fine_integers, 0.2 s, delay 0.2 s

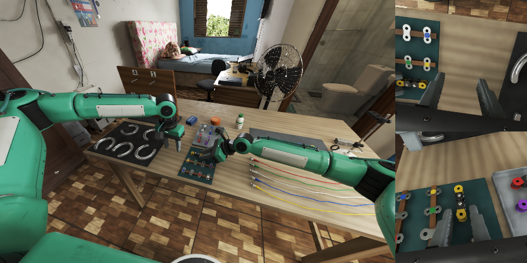R 567 77 22, 8 79 -60, 100 -10 1, 26. L 530 212 85, -1 0 -100, 16 99 0, 50. Camera 140 18 516, 76 15 -63, 20 -98 0
56718,7733,2218,-17578,-16027,-8855,2562,53007,21165,8488,-2456,-31251,-11,4982

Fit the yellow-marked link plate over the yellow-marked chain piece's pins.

56687,7751,2013,-17577,-16030,-8864,0,52972,21179,8515,-2459,-31255,-7,4982
